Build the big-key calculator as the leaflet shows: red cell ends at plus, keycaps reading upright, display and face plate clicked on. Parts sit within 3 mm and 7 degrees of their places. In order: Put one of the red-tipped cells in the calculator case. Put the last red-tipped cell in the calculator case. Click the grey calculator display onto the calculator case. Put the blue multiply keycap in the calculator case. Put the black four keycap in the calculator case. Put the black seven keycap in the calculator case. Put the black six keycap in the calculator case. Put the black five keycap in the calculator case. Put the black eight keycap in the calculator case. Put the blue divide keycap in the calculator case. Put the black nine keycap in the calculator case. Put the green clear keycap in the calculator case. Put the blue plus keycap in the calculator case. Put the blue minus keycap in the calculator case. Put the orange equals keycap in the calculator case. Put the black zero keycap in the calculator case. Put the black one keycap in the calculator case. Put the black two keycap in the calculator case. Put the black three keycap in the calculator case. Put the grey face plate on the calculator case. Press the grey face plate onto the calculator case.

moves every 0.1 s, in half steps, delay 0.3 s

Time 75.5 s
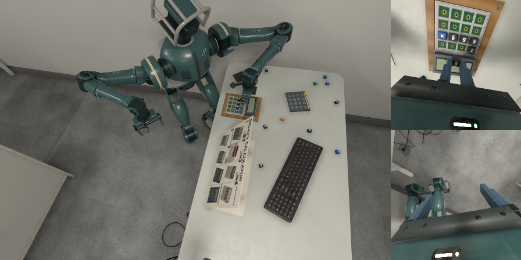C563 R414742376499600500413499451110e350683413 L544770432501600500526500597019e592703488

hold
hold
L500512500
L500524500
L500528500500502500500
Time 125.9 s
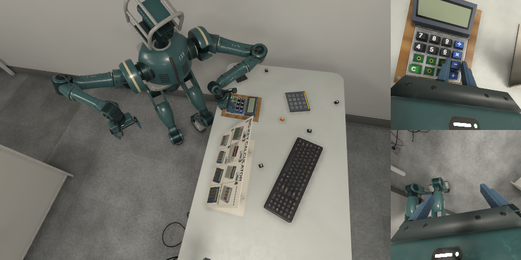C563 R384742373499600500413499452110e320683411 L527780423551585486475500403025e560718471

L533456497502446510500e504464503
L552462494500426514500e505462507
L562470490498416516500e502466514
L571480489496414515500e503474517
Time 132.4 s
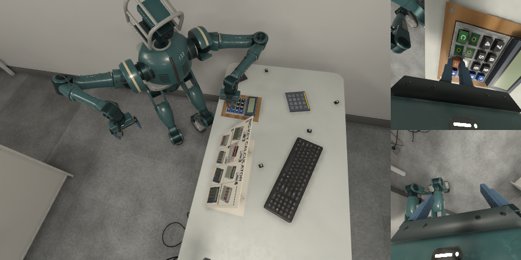C563 R384742373499600500413499452110e320682411 L522781432501600501597499476015e564717492

hold
hold
L500496500
L500480500
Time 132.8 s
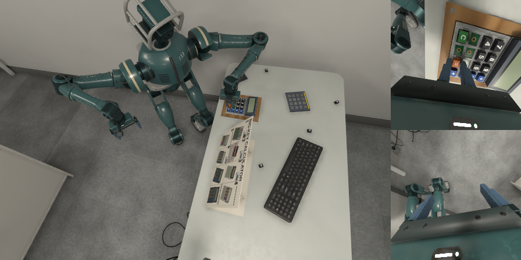C563 R384742373499600500413499452110e320682411 L522781432501600501597499476021e564717492

L504462503500500500507
L526442516502500500500
L554430533506500499500
L581436551510502498500
L597452564513502496500
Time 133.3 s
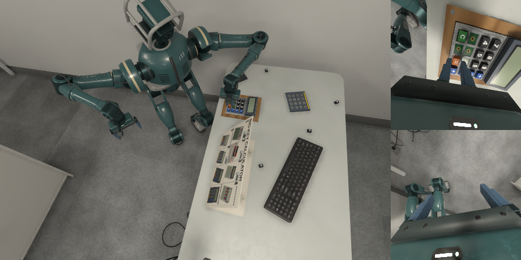C563 R384742373499600500413499452110e320682411 L523776433501600501597499476027e564714495

L608466572513502496500
L612476572513502496500
L609486570513502496500
L599494564513502496500
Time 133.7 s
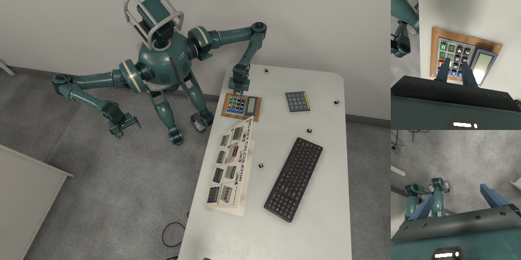C563 R384742373499600500413499452110e320682411 L540763444503600508597499475028e562711512

L577504551511502496500
L553510535509502495500
L527510518
L509504506502500498500
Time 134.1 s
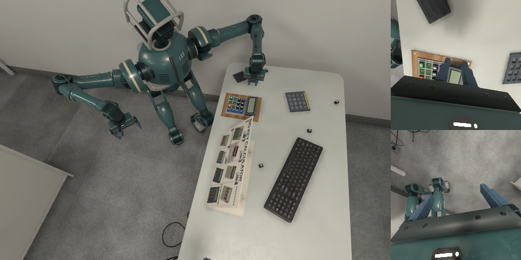C563 R384742373499600500413499452110e320682411 L561760458504599516596500473028e559711524

L502500500
hold
B501500499
B507501491
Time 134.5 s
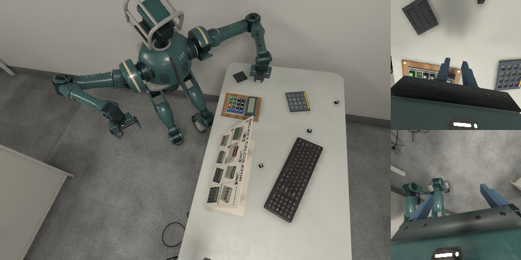C563 R384742373499600500413499452110e320682411 L566762461506598519596499473028e558711525

B519503476
B532504459
B543505445
B550505435
B554505430
